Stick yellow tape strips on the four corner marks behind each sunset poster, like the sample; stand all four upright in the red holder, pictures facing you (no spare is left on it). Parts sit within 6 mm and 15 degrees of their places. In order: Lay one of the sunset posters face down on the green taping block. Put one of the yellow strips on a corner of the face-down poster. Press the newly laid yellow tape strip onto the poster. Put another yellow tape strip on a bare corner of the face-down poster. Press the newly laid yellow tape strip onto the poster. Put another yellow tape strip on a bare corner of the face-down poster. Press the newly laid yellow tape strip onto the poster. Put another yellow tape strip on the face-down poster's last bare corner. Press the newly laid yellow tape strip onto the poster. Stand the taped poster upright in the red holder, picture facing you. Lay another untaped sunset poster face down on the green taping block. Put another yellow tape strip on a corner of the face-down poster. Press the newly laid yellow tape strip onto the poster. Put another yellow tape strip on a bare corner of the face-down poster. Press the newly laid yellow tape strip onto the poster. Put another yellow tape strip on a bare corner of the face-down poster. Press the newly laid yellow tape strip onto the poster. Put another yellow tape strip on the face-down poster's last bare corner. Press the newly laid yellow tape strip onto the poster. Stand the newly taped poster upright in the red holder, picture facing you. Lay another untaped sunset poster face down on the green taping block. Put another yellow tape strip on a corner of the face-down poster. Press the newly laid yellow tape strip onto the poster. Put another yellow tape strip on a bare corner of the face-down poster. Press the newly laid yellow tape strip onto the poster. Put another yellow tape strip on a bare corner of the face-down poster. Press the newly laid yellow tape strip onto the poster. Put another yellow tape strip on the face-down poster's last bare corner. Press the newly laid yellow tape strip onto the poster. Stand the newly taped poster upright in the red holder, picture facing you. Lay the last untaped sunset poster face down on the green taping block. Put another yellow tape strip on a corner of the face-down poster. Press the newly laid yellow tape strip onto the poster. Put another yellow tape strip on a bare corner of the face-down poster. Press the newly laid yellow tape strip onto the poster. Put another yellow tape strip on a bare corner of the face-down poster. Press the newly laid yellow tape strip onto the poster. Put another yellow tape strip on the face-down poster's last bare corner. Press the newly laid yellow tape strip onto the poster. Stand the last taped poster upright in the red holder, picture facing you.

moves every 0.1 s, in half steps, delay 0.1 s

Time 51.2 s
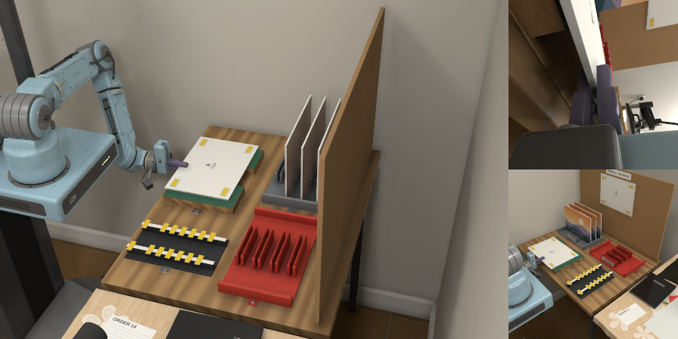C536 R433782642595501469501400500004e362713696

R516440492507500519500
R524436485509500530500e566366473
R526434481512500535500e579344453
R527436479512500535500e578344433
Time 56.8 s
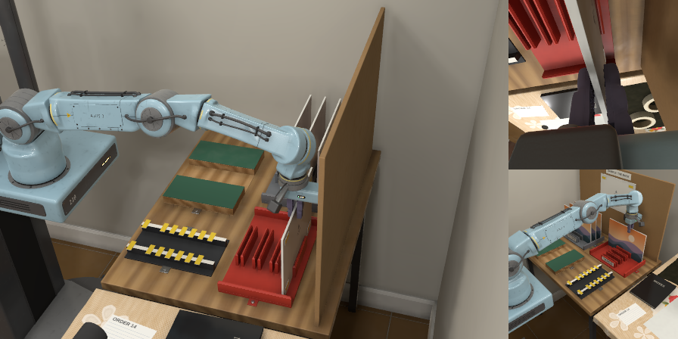C536 R510744538500600500595500470010e434687568

R499456506501500497510
R503452531
R504462559499500498500
R505478584
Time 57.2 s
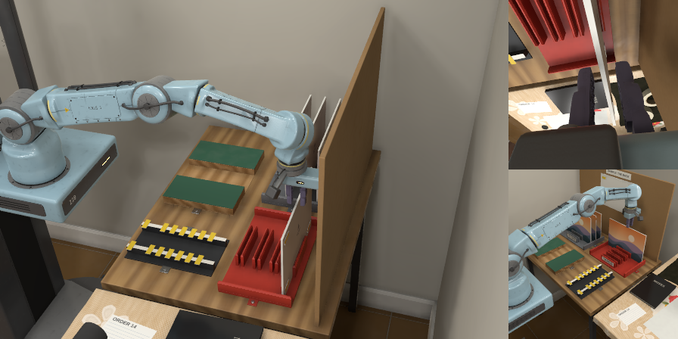C536 R510735545502600500595498470020e433676573

R506492597e501460570
R507500602501500502500
R506500605
R505498603
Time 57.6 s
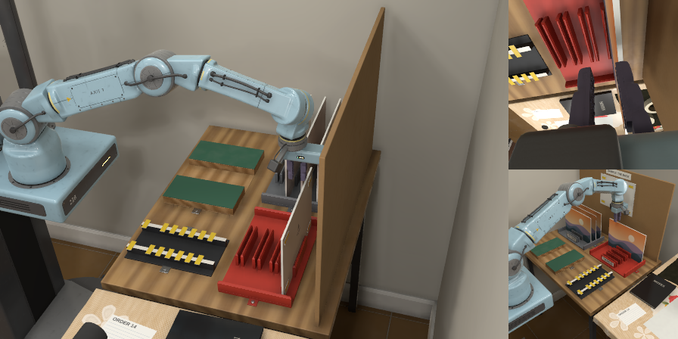C536 R512734567501600500595499470020e433669587

R506500605
R505502603
R504500601
R505500603
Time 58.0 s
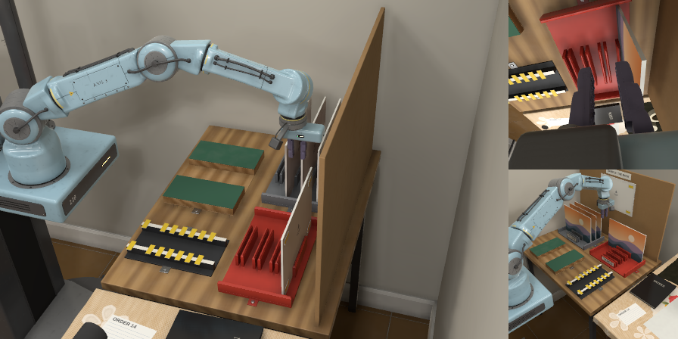C536 R513734592501600500595499470020e433667600

R507500602501500502500
R507500602
R506500605
R505502603
